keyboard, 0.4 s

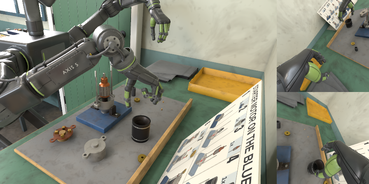R 25 295 513, 1 100 0, 92 -1 39, 70, tips 15 4 124, 24 89 125, 6 89 125, -10 40 66, -21 39 60. L 100 187 942, 0 100 0, -57 0 82, 33, tips 15 -23 125, 24 -70 125, 6 -71 125, -10 -40 66, -22 -39 59. Base. Camera 427, 2 46 89, 100 -5 0

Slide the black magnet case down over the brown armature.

R> a1 f21 s25 e2 x1 L> x1
